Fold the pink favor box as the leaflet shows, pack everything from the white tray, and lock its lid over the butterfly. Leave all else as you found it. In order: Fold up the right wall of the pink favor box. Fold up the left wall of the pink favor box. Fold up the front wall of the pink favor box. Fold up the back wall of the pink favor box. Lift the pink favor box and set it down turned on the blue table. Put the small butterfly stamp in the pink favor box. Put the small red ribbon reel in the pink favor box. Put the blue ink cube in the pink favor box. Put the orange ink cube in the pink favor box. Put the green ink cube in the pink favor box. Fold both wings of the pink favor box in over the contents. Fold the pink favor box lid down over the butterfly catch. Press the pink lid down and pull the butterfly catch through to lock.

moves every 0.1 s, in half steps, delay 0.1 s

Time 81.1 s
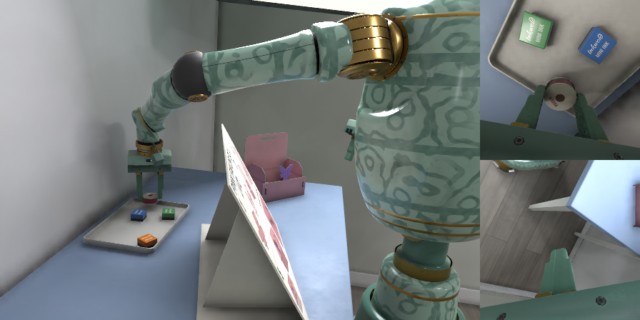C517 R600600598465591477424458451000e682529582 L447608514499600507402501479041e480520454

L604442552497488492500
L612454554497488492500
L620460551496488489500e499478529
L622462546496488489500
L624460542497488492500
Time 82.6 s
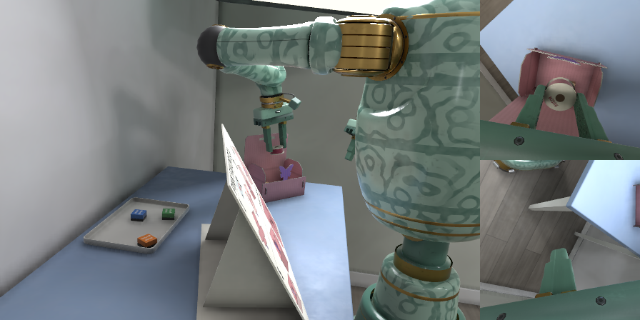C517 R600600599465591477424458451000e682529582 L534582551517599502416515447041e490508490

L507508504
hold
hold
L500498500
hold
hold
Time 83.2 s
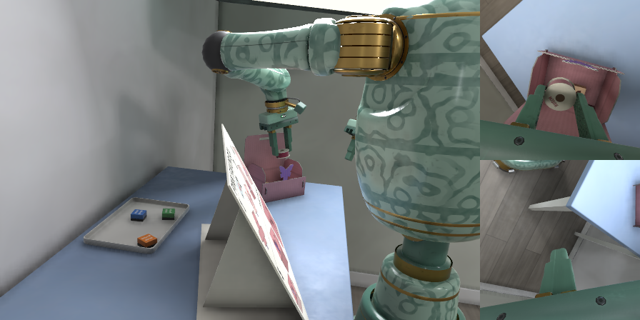C517 R600600598465591477424458451000e682529582 L537585554519598503418517446041e491511492

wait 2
L502518496
L507538495
L512556495
L513566497
L513572497
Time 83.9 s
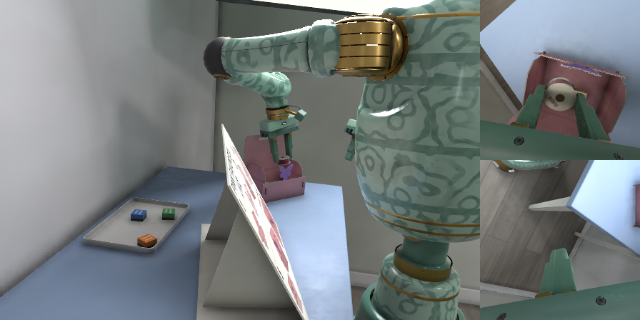C517 R600600598465591477424458451000e682529582 L538592553519598502418517446041e492515493

L513570497
L510560498
L505550498
L503536499
L501526498
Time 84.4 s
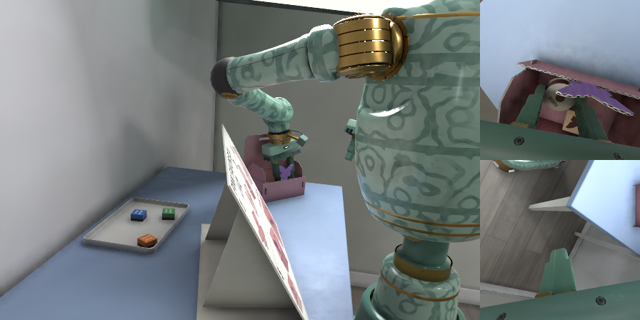C517 R600600598465591477424458451000e682529582 L541609553519598502418517446041e497526495

L499516497
L498510499500502500510
L500504500500500500508
hold
hold
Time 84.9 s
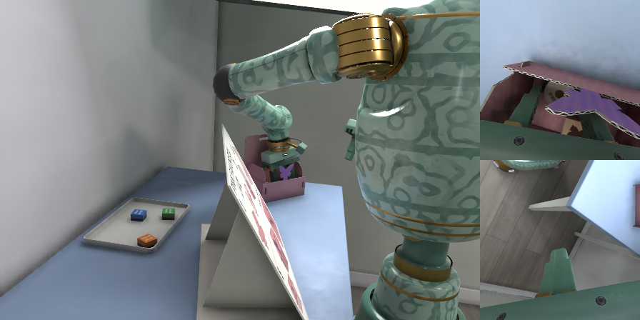C517 R600600598465591477424458451000e682529582 L541614552519598502417517446050e498528495

hold
hold
L500486500
L500468500
L496444500
L491426500
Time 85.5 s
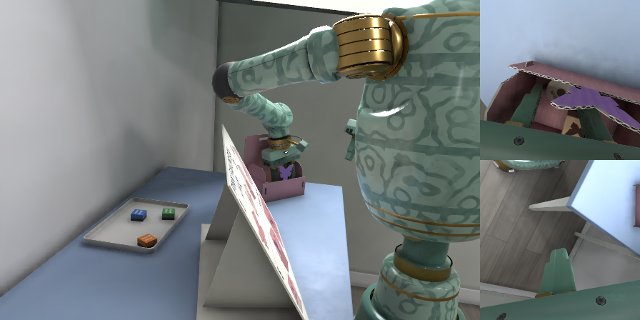C517 R600600598465591477424458451000e682529582 L541611553519598503418517446049e497527494

L488410501
L487404500
L483414494500496500500
L472432484499488502500
L445454468496482503500
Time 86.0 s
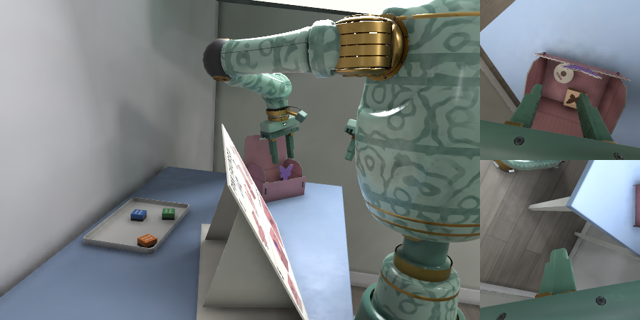C517 R600600598465591477424458451000e682529582 L538591553518598503418517446049e491513491

L417472451496478504509
L397492442497474505500e462478420
L392506439496474507500
L390516442496474507500
L389520444496474507500
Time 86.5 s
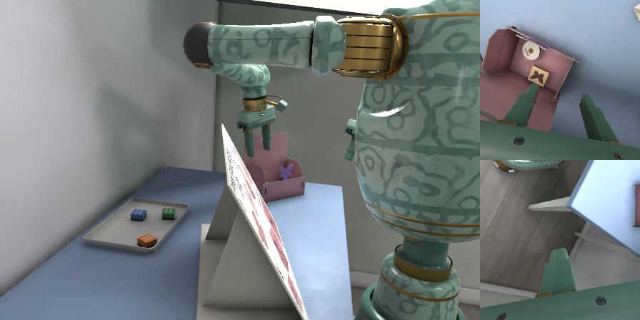C517 R600600598465591477424458451000e682529582 L516583540513599505431513429058e482507474

L387522445496472507500
L387522445496472507500
L390522442497474505500
L392522439497474505500
L396520436496474507500
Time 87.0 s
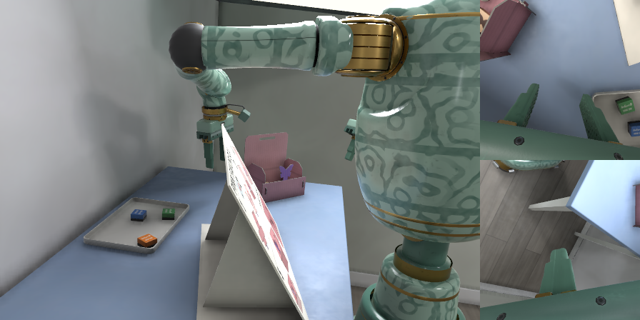C517 R600600598465591477424458451000e682529582 L486589526507600505450507414058e478508455

L397518433496474507500
L400518427496474507500
L402520424498474508500
L405522423498474508500e502500470
L412526426496474507500
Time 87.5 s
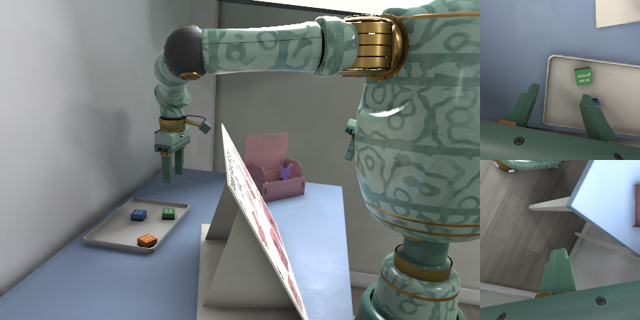C517 R600600598465591477424458451000e682529582 L459594507500600503472503404058e479510442

L430530444497478505500
L455532461498486504500
L478518482500492504500
L494506495
hold
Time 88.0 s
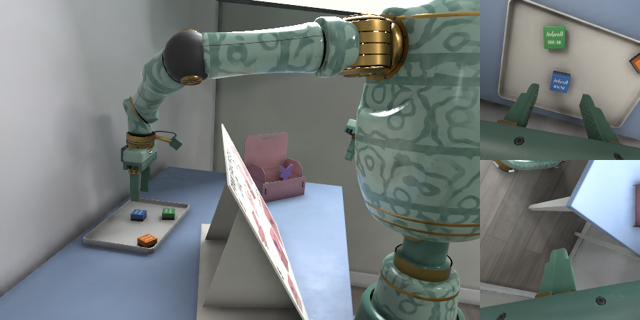C517 R600600598465591477424458451000e682529582 L443601494497600500487500401058e479512440

hold
hold
hold
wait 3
L499518502
L499538502498500499500
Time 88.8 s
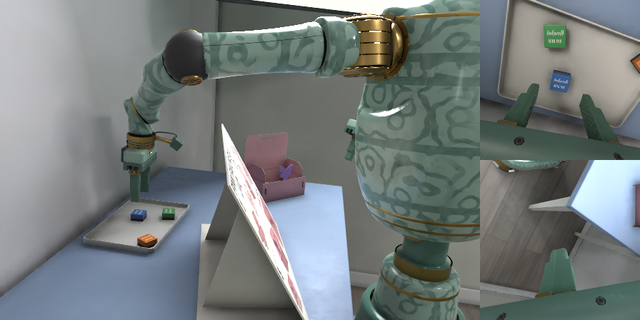C517 R600600598465591477424458451000e682529582 L443602494495600501488500401058e479512440

L497546501
L498540499
L499536497
L500532500
L500518500
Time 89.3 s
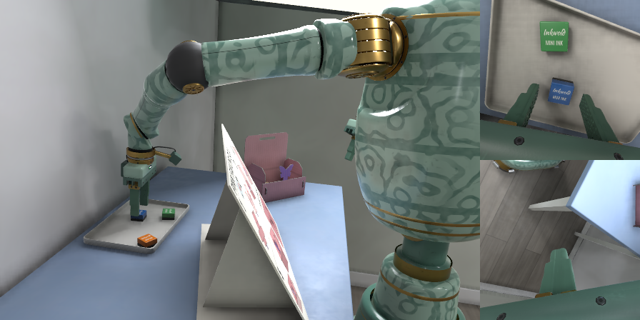C517 R600600598465591477424458451000e682529582 L442611495496600500488499401058e479517445

hold
hold
L501498498500502500467
L500500500
hold
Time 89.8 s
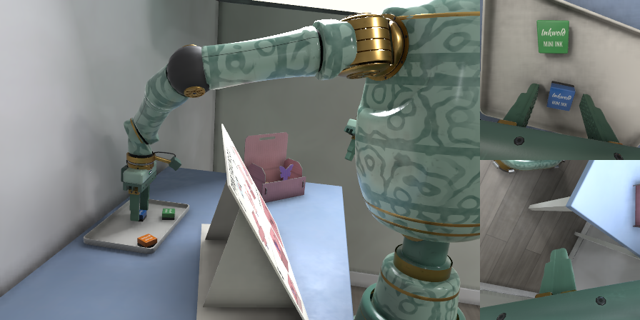C517 R600600598465591477424458451000e682529582 L442615495496600500488499401058e480518446

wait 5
L499500497
hold
hold
hold
L513470506498506499500
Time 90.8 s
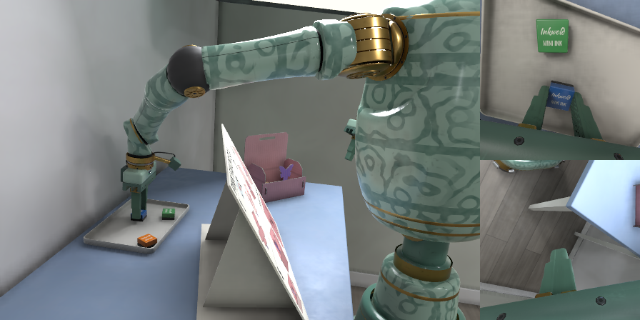C517 R600600598465591477424458451000e682529582 L442615494496600500487499401031e480518446

L528440516496514500500
L550424534496522500500
L572428548494526499500e496464500
L586436557492526498500
L589446563492526498500
